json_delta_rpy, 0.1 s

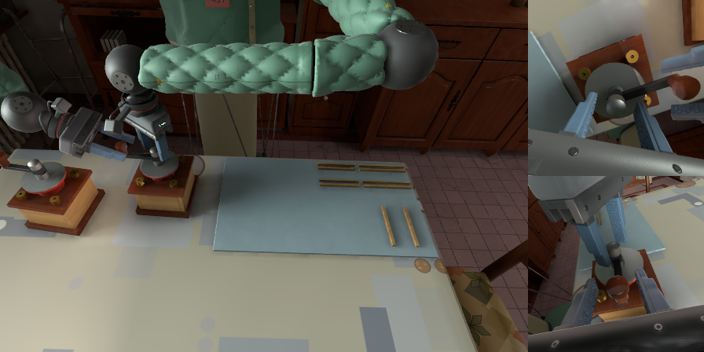R 465 -340 182, 28 86 -43, 95 -31 -1, 50. L 489 -270 183, 0 -1 -100, -78 -62 1, 50. Base. Camera 1078 -175 716, -63 19 -75, 26 97 3

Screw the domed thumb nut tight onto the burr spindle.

{"right": {"position": {"x": -1.5, "y": -4.3, "z": 2.5}}, "left": {"position": {"x": 0.2, "y": -0.7, "z": 5.4}}}
